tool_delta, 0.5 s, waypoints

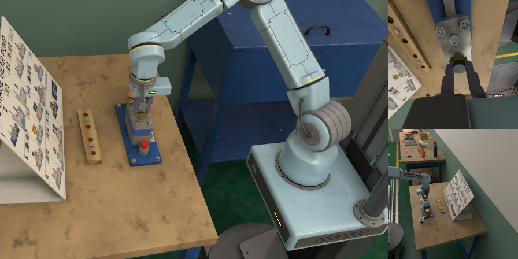R 14 947 1029, 0 100 -1, 96 0 29, 21. Camera 1071, 12 69 71, 98 -17 0

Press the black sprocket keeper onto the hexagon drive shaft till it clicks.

R500500498500500500515
